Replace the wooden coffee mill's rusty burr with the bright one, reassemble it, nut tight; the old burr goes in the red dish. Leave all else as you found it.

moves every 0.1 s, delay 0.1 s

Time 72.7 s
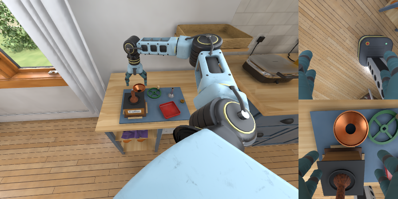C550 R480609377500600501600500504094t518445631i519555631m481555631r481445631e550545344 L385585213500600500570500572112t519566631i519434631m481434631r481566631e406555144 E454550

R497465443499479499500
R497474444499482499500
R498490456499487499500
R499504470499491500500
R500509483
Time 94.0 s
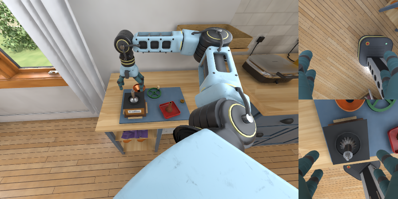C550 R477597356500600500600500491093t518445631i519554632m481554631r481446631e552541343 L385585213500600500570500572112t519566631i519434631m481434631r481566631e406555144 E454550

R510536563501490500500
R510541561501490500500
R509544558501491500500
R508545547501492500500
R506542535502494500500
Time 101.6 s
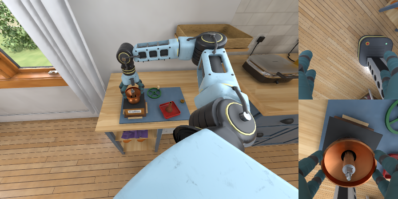C550 R476608355500600500592500538077t519454631i519548631m481548631r481453631e551544344 L385585213500600500570500572112t519566631i519434631m481434631r481566631e406555144 E454550

hold
hold
R501500500500499500500t500506500i500490500m500489500r500511500
Rt500502500i500497500m500496500r500504500
Rt500499500i500501500m500501500r500499500
R501498499t500497500i500503500m500503500r500497500
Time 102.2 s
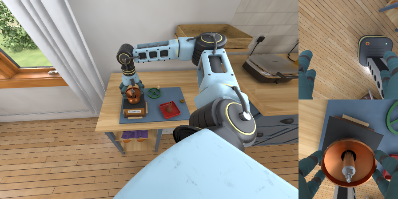C550 R476609355500600500592500539078t519454631i519548631m481548631r481453631e551544344 L385585213500600500570500572112t519566631i519434631m481434631r481566631e406555144 E454550

R501491499t500495500i500505500m500505500r500495500
R501482499500501500500t500482500i500517500m500517500r500483500
R501467500r500483500
R502457501t500487500
R510457510500504500500i500504500m500504500
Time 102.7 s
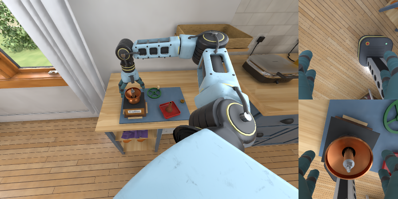C550 R476602355500600500592500538112t519436631i519564631m481564631r481437631e552543343 L385585213500600500570500572112t519566631i519434631m481434631r481566631e406555144 E454550

R520465520500507500500i500501500
R532480533500512500500
R541495541500515500500
R545509546500518500500
R545520547500521499500
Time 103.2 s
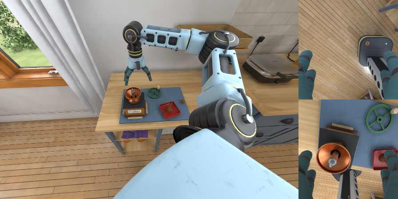C550 R486592366499600500597501526112t519434631i519566631m481566631r481434631e558542342 L385585213500600500570500572112t519566631i519434631m481434631r481566631e406555144 E454550

R544529545500523499500
R541537542501523499500e513510496
R537544538501523500500
R533551533501522500500
R527558527501521500500
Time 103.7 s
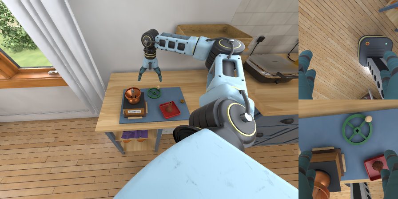C550 R502606383500600499600500495112t519434631i519566631m481566631r481434631e565547340 L385585213500600500570500572112t519566631i519434631m481434631r481566631e406555144 E454550

R521561521501519499500
R514560513501515499500
R509553507501511500500
R505537503501507500500
hold
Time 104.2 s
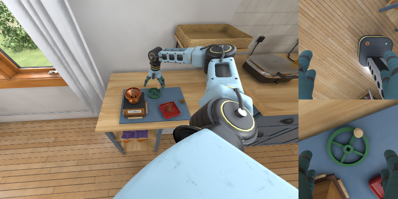C550 R509629390500600499596499472112t519434631i519566631m481566631r481434631e564552340 L385585213500600500570500572112t519566631i519434631m481434631r481566631e406555144 E454550

hold
hold
hold
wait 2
R500510499
R500521498501500501500
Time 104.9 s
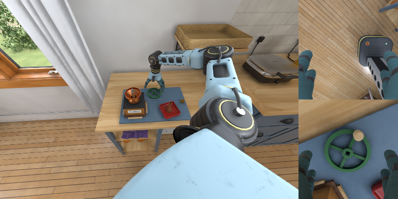C550 R509632391500600500595500470112t519434631i519566631m481566631r481434631e563553341 L385585213500600500570500572112t519566631i519434631m481434631r481566631e406555144 E454550

R499529498
R499530499
R500526499e490504504
R500520499
R501511499
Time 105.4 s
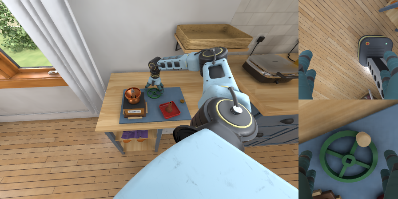C550 R509641390500600500595500470112t519434631i519566631m481566631r481434631e560556342 L385585213500600500570500572112t519566631i519434631m481434631r481566631e406555144 E454550

R500505499
hold
hold
hold
Rt500505500i500495500m500495500r500506500
hold
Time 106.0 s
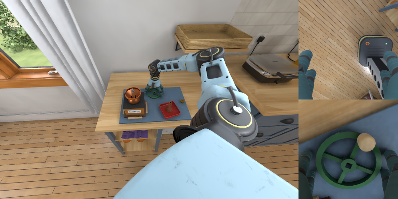C550 R509645390500600500595500470112t519434631i519566631m481566631r481434631e559556342 L385585213500600500570500572112t519566631i519434631m481434631r481566631e406555144 E454550

Ri500495500
Rt500504500i500495500m500495500r500505500
Rt500504500i500495500m500495500r500505500
Rt500504500i500495500m500495500r500505500
Rt500504500i500499500m500495500r500502500
Rt500501500i500498501m500498501r500502501
Rt500505501i500490502m500490502r500510502
R501499499t500510502i500481503m500482503r500519503
Rt500513502i500477503m500478503r500522502
Rr500522502
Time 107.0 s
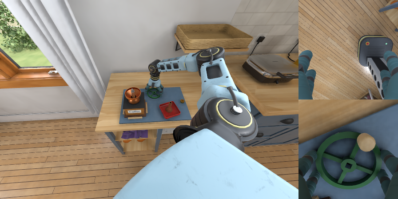C550 R509645390500600500595500470098t519444631i519558631m481557631r481444631e559556342 L385585213500600500570500572112t519566631i519434631m481434631r481566631e406555144 E454550

R501495499
R500487499
R499473498500498500500
R498456497500495500500
R495443493500490500500
R491434489500486500500
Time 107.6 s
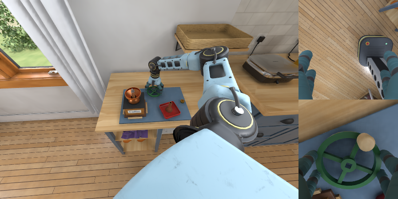C550 R509638390500600500596500472098t519444631i519557631m481557631r481444631e561554341 L385585213500600500570500572112t519566631i519434631m481434631r481566631e406555144 E454550

R486433483500483500500
R481434478500480500500
R477437473500478499500
R473440469500477499500e494483501
R470445465500476499500
